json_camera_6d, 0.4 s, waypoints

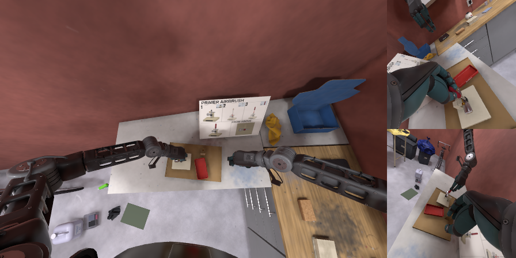R 208 167 684, -1 36 93, -98 -21 7, 21, tips 15 29 124, 23 65 125, 6 65 125, -10 40 66. L -79 165 804, 1 38 93, -100 1 1, 5, tips 15 -37 124, 24 -56 125, 6 -57 125, -10 -43 56. Base. Head 6 69. Camera 970, 0 -36 -93
{"right": {"position": [0.208, 0.167, 0.684], "rotation": [-0.222, 0.907, -0.358, -0.975, -0.209, 0.073], "gripper": 0.021, "thumb": [0.015, 0.029, 0.124], "index": [0.023, 0.065, 0.125], "middle": [0.006, 0.065, 0.125], "ring": [-0.010, 0.040, 0.066]}, "left": {"position": [-0.079, 0.165, 0.804], "rotation": [0.007, 0.927, -0.376, -1.000, 0.011, 0.010], "gripper": 0.005, "thumb": [0.015, -0.037, 0.124], "index": [0.024, -0.056, 0.125], "middle": [0.006, -0.057, 0.125], "ring": [-0.010, -0.043, 0.056]}, "base": [0.000, 0.000, 0.000], "head": [0.106, 1.199]}

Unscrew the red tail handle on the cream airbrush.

{"right": {"position": [0.209, 0.168, 0.684], "rotation": [-0.222, 0.907, -0.358, -0.975, -0.209, 0.074], "gripper": 0.021, "thumb": [0.015, 0.028, 0.124], "index": [0.023, 0.065, 0.125], "middle": [0.006, 0.065, 0.125], "ring": [-0.010, 0.040, 0.066]}, "left": {"position": [-0.075, 0.163, 0.802], "rotation": [0.608, 0.736, -0.297, -0.794, 0.570, -0.211], "gripper": 0.000, "thumb": [0.017, -0.058, 0.116], "index": [0.022, -0.048, 0.122], "middle": [0.006, -0.050, 0.122], "ring": [-0.010, -0.043, 0.056]}, "base": [0.000, 0.000, 0.000], "head": [0.106, 1.199]}
